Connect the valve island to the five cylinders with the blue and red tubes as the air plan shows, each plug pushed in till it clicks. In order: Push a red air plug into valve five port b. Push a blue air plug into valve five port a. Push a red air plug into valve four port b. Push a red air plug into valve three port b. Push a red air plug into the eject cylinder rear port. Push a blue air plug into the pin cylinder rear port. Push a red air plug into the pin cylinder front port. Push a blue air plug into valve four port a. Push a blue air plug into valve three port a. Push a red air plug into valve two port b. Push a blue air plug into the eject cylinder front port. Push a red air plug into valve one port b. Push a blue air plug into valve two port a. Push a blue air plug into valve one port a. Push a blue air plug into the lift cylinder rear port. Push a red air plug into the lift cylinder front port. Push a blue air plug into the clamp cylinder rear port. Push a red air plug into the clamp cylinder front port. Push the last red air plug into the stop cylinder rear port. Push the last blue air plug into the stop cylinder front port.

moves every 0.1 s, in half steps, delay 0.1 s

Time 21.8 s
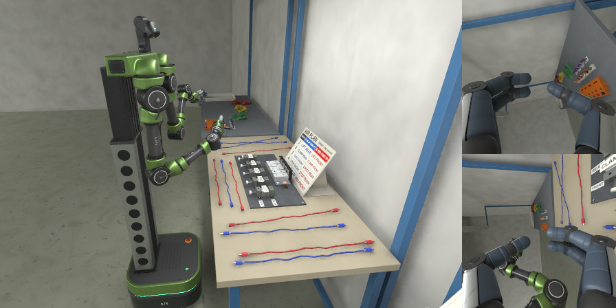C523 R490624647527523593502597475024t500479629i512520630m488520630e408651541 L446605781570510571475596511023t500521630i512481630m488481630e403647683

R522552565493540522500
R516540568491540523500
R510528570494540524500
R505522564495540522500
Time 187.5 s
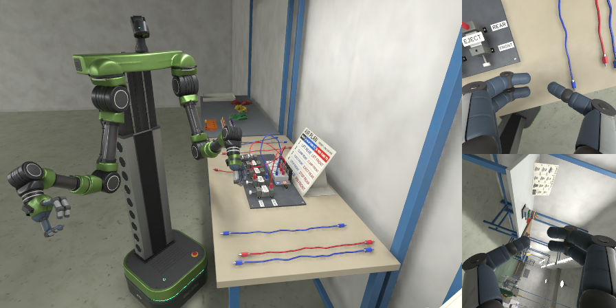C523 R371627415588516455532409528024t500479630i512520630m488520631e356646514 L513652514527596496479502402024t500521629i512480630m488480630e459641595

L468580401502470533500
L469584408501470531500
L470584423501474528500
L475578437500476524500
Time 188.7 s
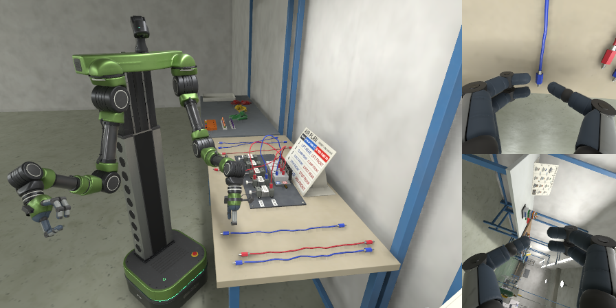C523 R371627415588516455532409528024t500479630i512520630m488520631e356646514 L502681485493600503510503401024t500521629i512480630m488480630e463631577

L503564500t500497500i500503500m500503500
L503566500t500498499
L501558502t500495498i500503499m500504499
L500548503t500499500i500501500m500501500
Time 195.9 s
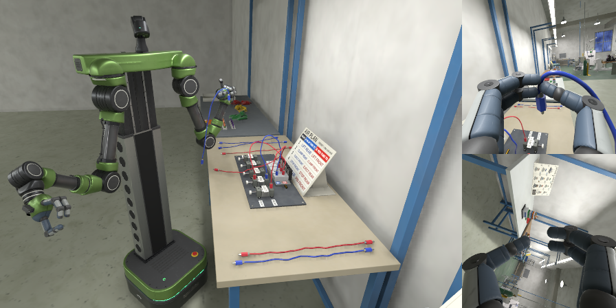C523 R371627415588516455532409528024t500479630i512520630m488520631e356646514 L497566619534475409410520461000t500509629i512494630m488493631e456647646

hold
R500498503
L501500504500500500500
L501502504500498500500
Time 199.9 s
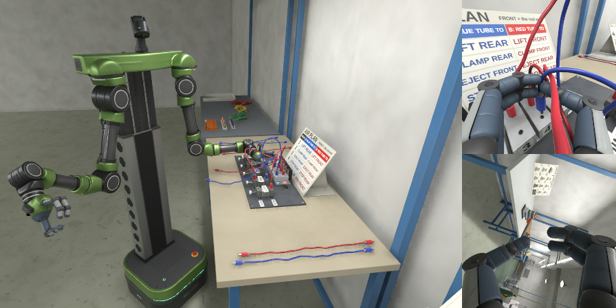C523 R371627415588516455532409528024t500479630i512520630m488520631e356646514 L568664609588506454453514413000t500509629i512494630m488493631e443651631

L497524500496502477500
L497526500496500480500
L498518501
L498514501
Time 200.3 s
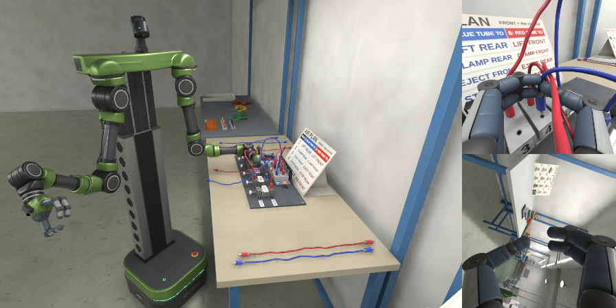C523 R371627415588516455532409528024t500479630i512520630m488520631e356646514 L568667609588496453454517413000t500509629i512494630m488493631e444651631

L498512501
L498514501
L498514501
L498510501
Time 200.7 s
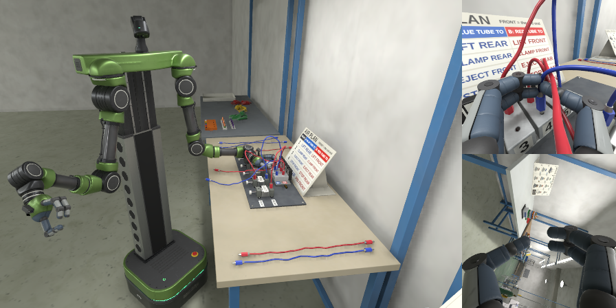C523 R371627415588516455532409528024t500479630i512520630m488520631e356646514 L568669609588495453455517413000t500509629i512494630m488493631e445651631

L498506501500500500500
hold
hold
hold
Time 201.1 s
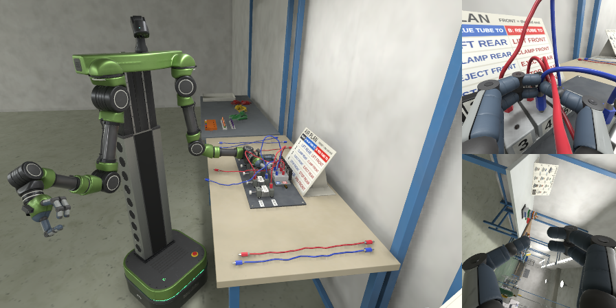C523 R371627415588516455532409528024t500479630i512520630m488520631e356646514 L568670609588494453455518413000t500509629i512494630m488493631e445651631

L500504503505500512500i500504498
L500504503507500520500t500495497i500503499m500504498
L500504503507500518500t500497499i500501500m500503499
L498502501503500510500t500496498
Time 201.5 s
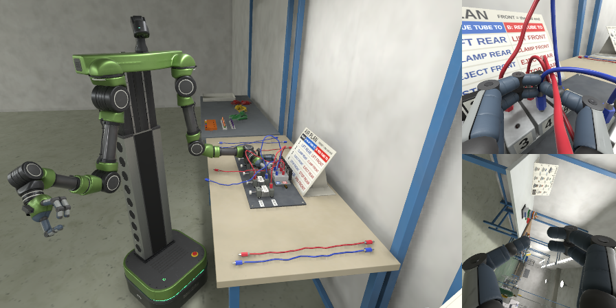C523 R371627415588516455532409528024t500479630i512520630m488520631e356646514 L568671609588500453454517413000t500509629i512494630m488493631e444651631

Li500502499
Lt500496498i500502499
hold
hold
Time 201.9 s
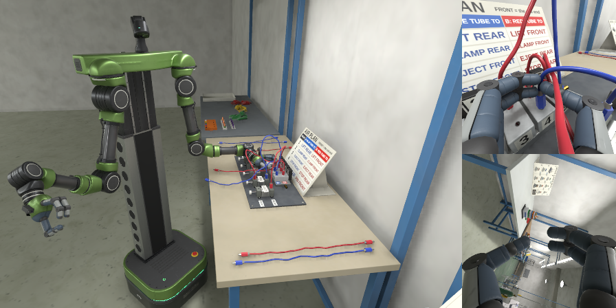C523 R371627415588516455532409528024t500479630i512520630m488520631e356646514 L568671609588505453453516413000t500510629i512494630m488492631e444651631

L500506503
L498510501
L498516501
L498522501
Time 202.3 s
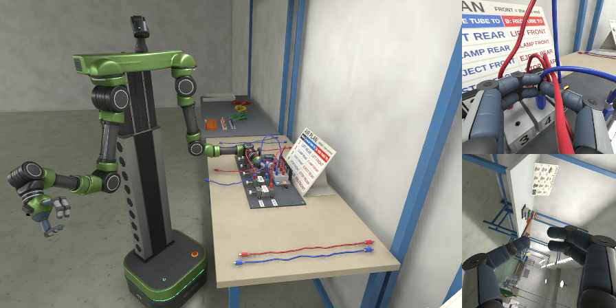C523 R371627415588516455532409528024t500479630i512520630m488520631e356646514 L568671609588505453453516413000t500510629i512493630m488492631e444651631

L498524501m500504497
L498526501t500495497i500503499
L498528501m500505497
Lt500495497i500504499m500506497
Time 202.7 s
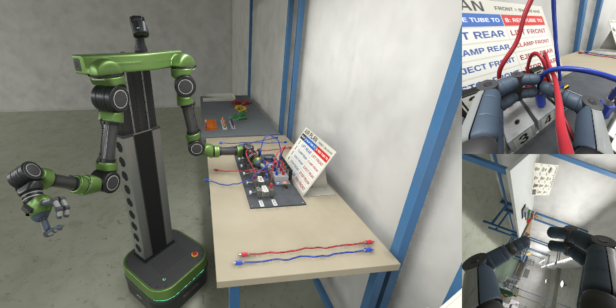C523 R371627415588516455531409528024t500479630i512520630m488520631e356646514 L568673609588504453453517413000t500509629i512493630m488491631e445651631

L500514503t500494496i500505498m500506497
L500504503
L501498502t500493495m500507496
L500492500
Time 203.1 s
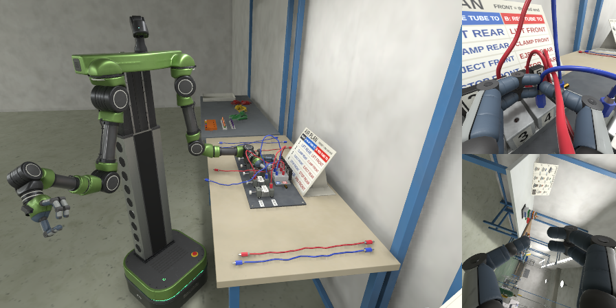C523 R371627415588516455531409528024t500479630i512520630m488520631e356646514 L568673609588504453453517413000t500509629i512493630m488492631e445651631

L498490501
L498492501i500505498
Lt500494496
Lt500496498i500503499m500504498
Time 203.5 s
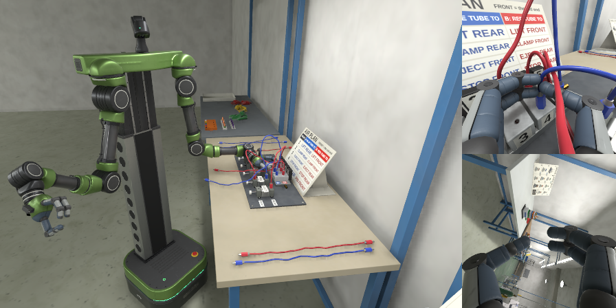C523 R372627415588516455532409528024t500479630i512520630m488520631e356646514 L568672609588505453453516413000t500509629i512494630m488493631e444651631

Lt500497498i500502499m500503498
hold
Lt500496498
Lt500495497i500503499m500504498
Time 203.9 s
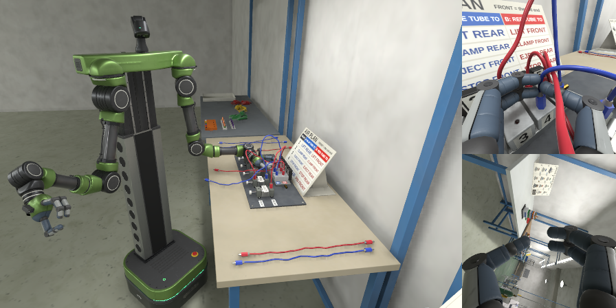C523 R371627415588516455532409528024t500479630i512520630m488520631e356646514 L568672609588505453453516413000t500510629i512493630m488493631e444651631

hold
Lt500494497
L498498501
L495498504t500499498i500499500m500500499
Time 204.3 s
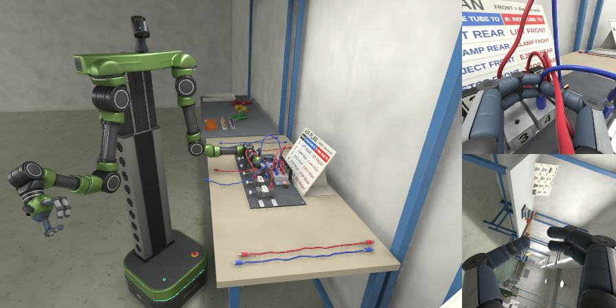C523 R371627415588516455532409528024t500479630i512520630m488520631e356646514 L568672609588505453453516413000t500510629i512493630m488493631e444651631

L491498505t500505499i500493500m500494499
L490496506t500508500i500490501m500491500
L485496507t500508501
L479496513t500506501
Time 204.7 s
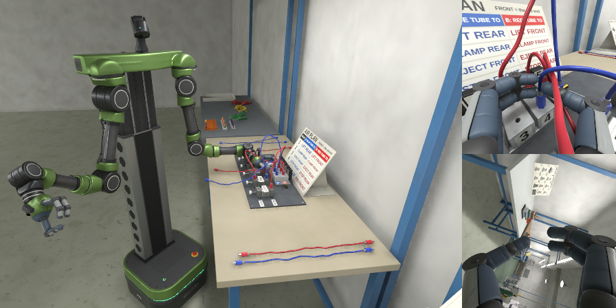C523 R371627415588516455532409528024t500479630i512520630m488520631e356646514 L567672609588505453453516413008t500513628i512488630m488489630e443651631

L466492524498500504500t500507501i500495500m500494500
L444482545495496510500t500507501
L426472564492490518500t500505500
L413464577488484523500t500500499
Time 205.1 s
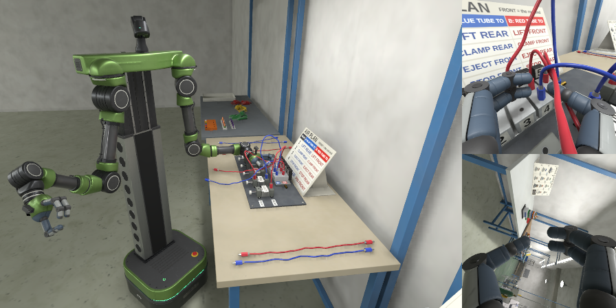C523 R372627415588516455532409528024t500479630i512520630m488520631e356646514 L561670613588507454453514413023t500522630i512481631m488481631e438651630

L407458582487482527500t500498499
L406456584485482529500t500497500
L406454581486482530500
L405450577486480530500t500499500
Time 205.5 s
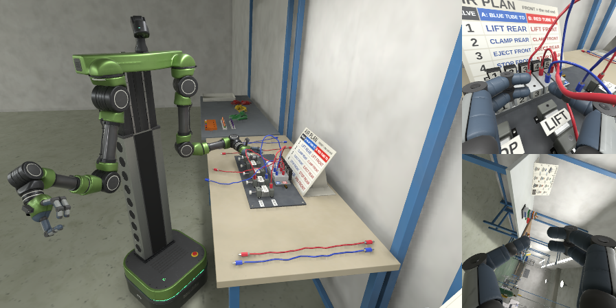C523 R371627415588516455532409528024t500479630i512520630m488520631e356646514 L545663627591518462461501408025t500522629i512480631m488480631e426651624

L402446564486482530500
L397444533486484533500
L397448497486488533500
L403460454486492533500
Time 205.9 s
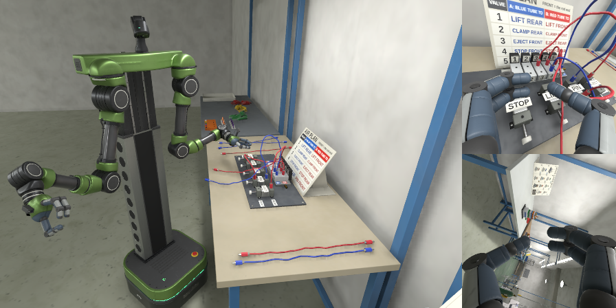C523 R371627415588516455532409528024t500479630i512520630m488520631e356646514 L527654639589533470473487405024t500521629i512480631m488480631e419649615

L412474423486500530500
L421484405486510530500
L435490400488518529500
L463492402488526529500
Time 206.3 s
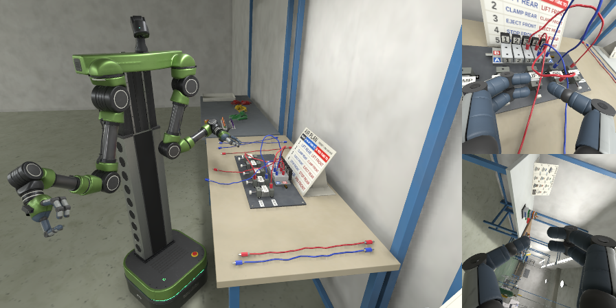C523 R371627415588516455532409528024t500479630i512520630m488520631e356646514 L511649627582548468478474406024t500521629i512480631m488480631e408644603

L491492407489532528500
L515488410492536528500
L524486405497538527500
L521484392499536527500
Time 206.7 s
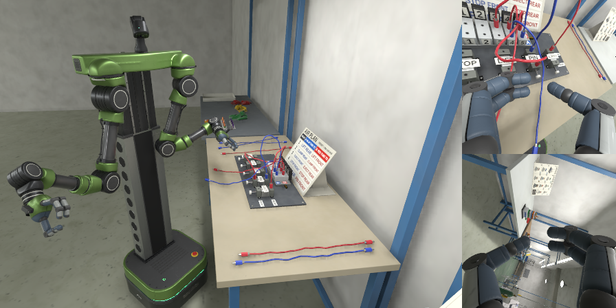C523 R371627415588516455532409528024t500479630i512520630m488520631e356646514 L506648609565559452468464412024t500521629i512480631m488480631e403644612

L512482382504532526500
L501482372507526526500
L494484371509520526500
L493488369512514526500
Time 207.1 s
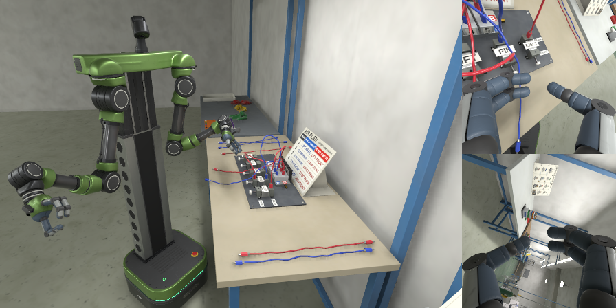C523 R371627415588516455532409528024t500479630i512520630m488520631e356646514 L508645588544569443458460419024t500521629i512480631m488480631e413649627

L496494369515508524500
L500502368518502524500
L507508367521496524500
L511514366521490524500
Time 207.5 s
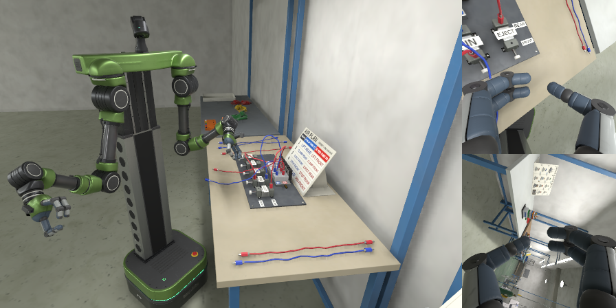C523 R371627415588516455532409528024t500479630i512520630m488520631e356646514 L507645565528581448459462417024t500521629i512480631m488480631e428651631

L516518368522488523500
L517524369522484523500
L520526370525482523500
L518530371525480523500
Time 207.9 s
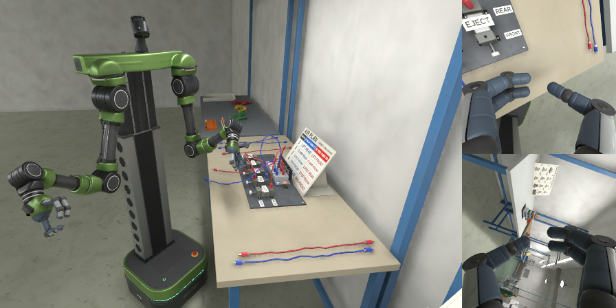C523 R371627415588517455532409528024t500479630i512520630m488520631e356646514 L509649541518591463471469410024t500521629i512480631m488480631e446650621

L518530371525478520500
L517530369524476519500
L514528369524476519500
L510528370523474520500
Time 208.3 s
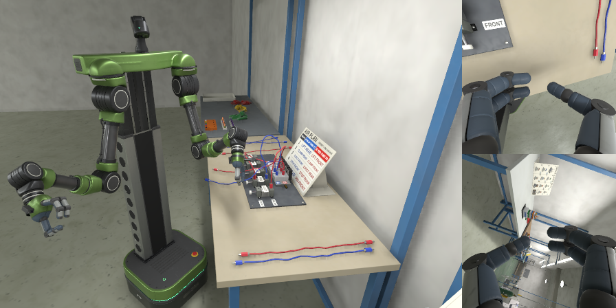C523 R371627415588516455532409528024t500479630i512520630m488520631e356646514 L512655518509598481487482403024t500521629i512480631m488480631e458645603

L507526373521474519500
L502522382520474517500
L499516398516478513500
L497510423512482511500
